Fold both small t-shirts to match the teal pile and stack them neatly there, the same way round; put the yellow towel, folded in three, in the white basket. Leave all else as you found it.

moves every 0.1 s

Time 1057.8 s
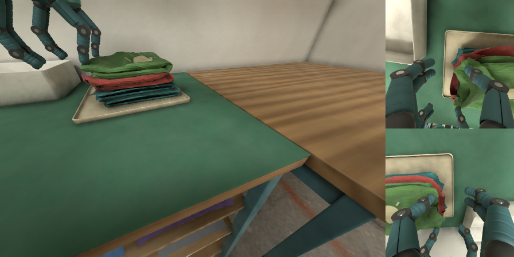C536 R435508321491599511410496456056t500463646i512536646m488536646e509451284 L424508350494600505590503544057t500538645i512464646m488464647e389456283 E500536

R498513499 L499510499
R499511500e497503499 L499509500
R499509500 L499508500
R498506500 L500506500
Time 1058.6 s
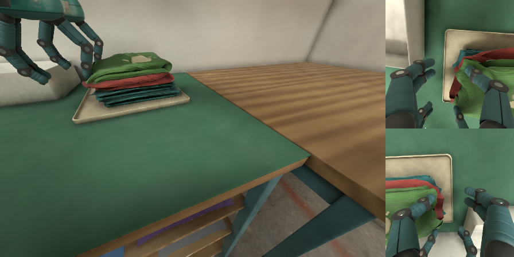C536 R434514320491599511410496456056t500463646i512536646m488536646e507454284 L423514349494600505590503544057t500537645i512464646m488464647e388459282 E500536

R500497500 L500498500
R500494500 L500495500
R500491500 L500492500
R499489500 L500490500
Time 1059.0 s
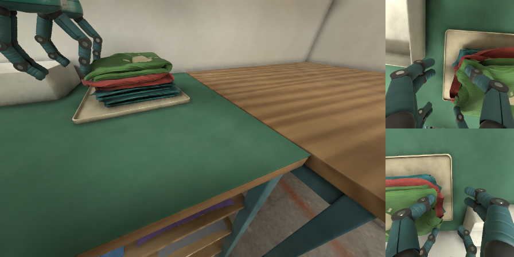C536 R434511320491599511410496456056t500463646i512536646m488536646e508453284 L423511349494600505590503544057t500537645i512464646m488464647e388458282 E500536

R499485500 L499487500
R499483499 L499485499
R500482500 L499484499
R499483499 L499484498
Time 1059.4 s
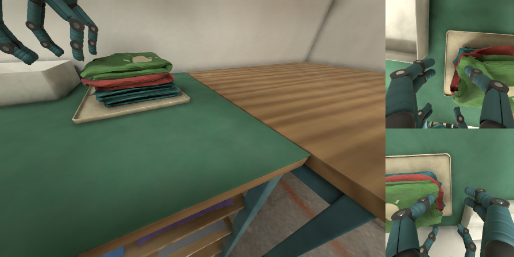C536 R433504320491599511410496456056t500463646i512536646m488536646e507449283 L423505349494600505590503544057t500537645i512464646m488464647e388455282 E500536

R499483498 L498483498
R499483497 L498483497
R499485497 L498484497
R499488497 L499487497
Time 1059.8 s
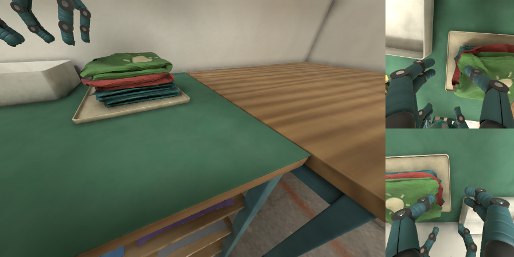C536 R433498319491599511410496456056t500463646i512536646m488536646e506446282 L422498348494600505590503544057t500537645i512464646m488464647e388452281 E500536

R499491498 L499490498
R499493499 L499493498
L499496499
hold
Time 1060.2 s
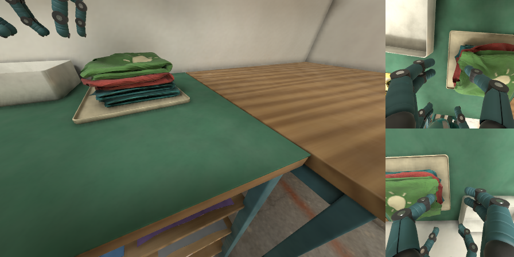C536 R433495318491599511410496456056t500463646i512536646m488536646e506444281 L422495347494600505590503544057t500537645i512464646m488464647e387451281 E500536

R500500500
hold
L500501500
R500501500e499497498 L500502500e500496500
R500502500e498495496 L500503500499500500500e501493499
Re497494494 Le502490498
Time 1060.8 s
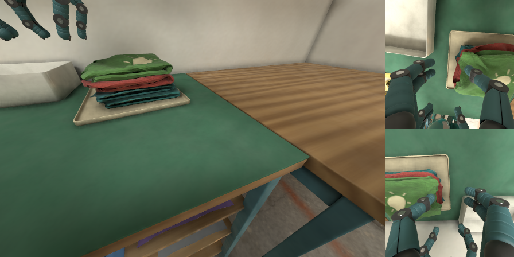C536 R433497318491599511410496456056t500463646i512536646m488536646e505445280 L422497347494600504590504544057t500537645i512464646m488464647e388451280 E500536

Re496494491 Le503489497
Re494493488 Le504487496
Re491493484 L500501500e504486495
R500501499e490496483 L500501500e504489496
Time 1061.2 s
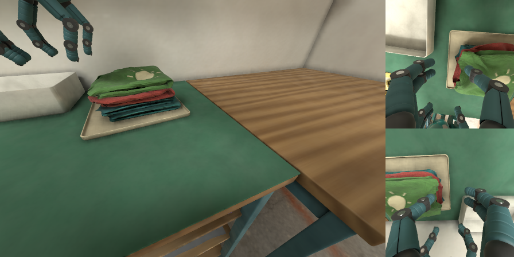C536 R433507317491599511410496456056t500463646i512536646m488536646e503451274 L422507346494600504590504544057t500537645i512464646m488464647e389455278 E500536

R500499500e490497484 L500499500e503491496
R500499500e492498488 L500499500e502494497
Re496500495 L500500500
R500500500
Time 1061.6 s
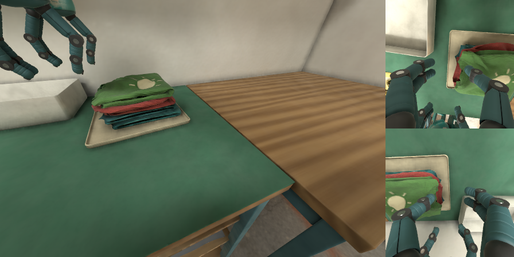C536 R433511316491599511410496456056t500463646i512536646m488536646e500455268 L422511345494600504590504544057t500537645i512464646m488464647e391457276 E500536

L500500500501500500500
hold
hold
R505497498501498499500t500505500i500494500m500493500 L502496495500498500500t500493500i500507500m500505500
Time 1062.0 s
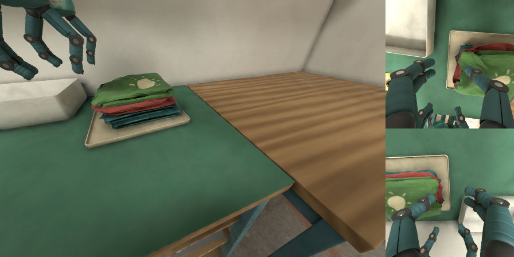C536 R433511317491599511410496456056t500463646i512536646m488536646e500455269 L422511345494600505590503544057t500537645i512464646m488464647e390457276 E500536

R512494495501495499500i500490500m500490500 L505494490500495499500t500490500i500510500
R521491492501492498500t500505500i500495500m500495500 L508490484501492499500t500495500i500505500m500505500
R527489489500490498500t500505500i500495500m500495500e540481527 L510489478501489499500t500495500i500505500m500505500
R532488487501487497500t500505500i500497500m500497500 L513487473501487498500t500497500i500503500m500505500
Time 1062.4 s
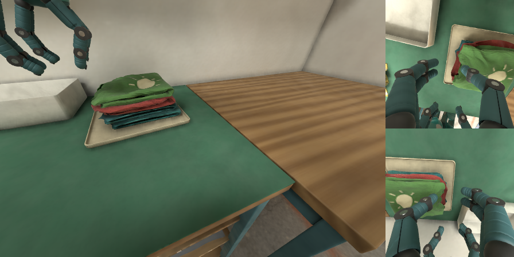C536 R440508314492599512415499447044t500468646i512529646m488529647e515449280 L425508339495600505584502554043t500530645i512471647m488469647e387455273 E500536

R536487485501485497500t500507498i500495499m500495499 L515487470501485498500t500499500i500501500m500501500
R538490484501483496500t500503500i500498500m500498500 L516489469501484498500t500495499i500504499m500504499
R537492485501483496500t500507498i500496499m500495499 L517491471501484498500t500499500i500501500m500502500
R535495485501484496500t500499501i500500501m500501501e536489510 L517494471501484498500t500495499i500503499m500504499
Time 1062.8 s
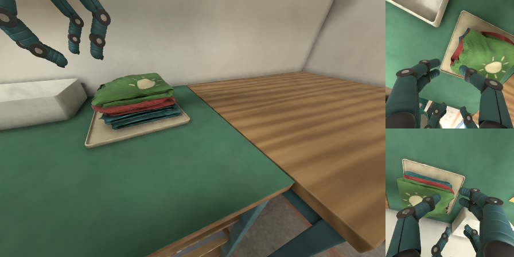C536 R456503307494599513430505429034t500474645i512525646m488525646e533443288 L432503326496600507570498571035t500526645i512474646m488473646e382452268 E500536

R534497486501484496500e533489507 L518497472501484497500t500501500i500500501m500501500
R533499487500484496500t500497501 L518500472501483497500
R533500489500484496500i500501500m500501500 L519500473502483498500t500502501
R532504489500483496500 L520504474501483498500
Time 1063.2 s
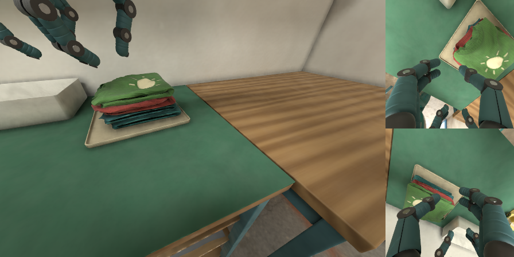C536 R471502302496599513449509414036t500473646i512526647m488526647e548440291 L439502314498600509551494586035t500527645i512474647m488474646e380451265 E500536

R531504489500483496500 L521504476501483497500
R530506490500484496500 L522506476502484497500
R529508491500484496500 L522508477502484498500
R529510491500484496500 L523511478502483498500
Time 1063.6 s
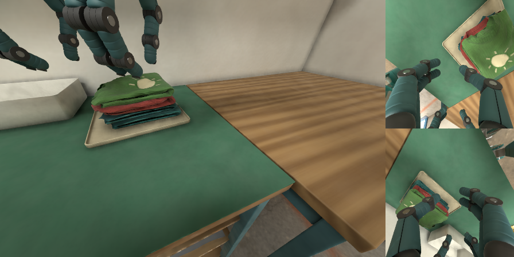C536 R484505298498599513473512405036t500473646i512526647m488526647e559441292 L449505304499599511528490595036t500527646i512474647m488474646e381452266 E500536

R528511491500484496500e523501499 L524512479502483497500
R524512492501486497500 L522512481501485497500
R519511494501488497500 L518511485501488498500
R514510496500491498500 L513510489501491499500
